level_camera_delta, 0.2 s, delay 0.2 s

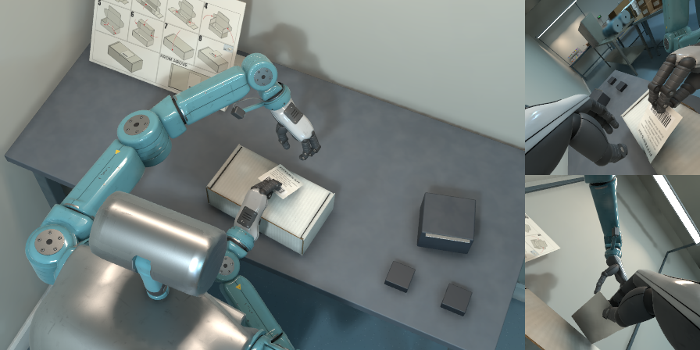R 0 1508 893, 48 46 75, 25 -89 38, 0, tips 15 44 124, 17 54 125, 4 51 125. L 54 1474 976, 0 100 0, -84 0 54, 30, tips 15 -25 124, 21 -70 126, 4 -70 125. Base. Camera 2454, -1 85 52, 100 1 0

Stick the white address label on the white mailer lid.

R492524487510500492500t504524489i503483491m501491495 L490546485500499500500t500500500i500501500m500500500 B500500500
